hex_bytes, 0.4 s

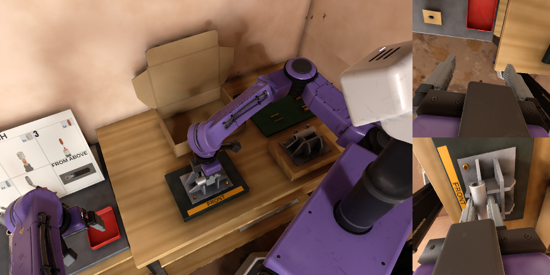R -26 767 437, 0 100 0, -43 0 90, 24. L -350 695 238, -1 99 14, 92 -5 38, 94. Base. Camera 860, -3 79 61, 100 4 0

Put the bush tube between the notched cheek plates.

804803861800800800FF980080080080080080000B800800800
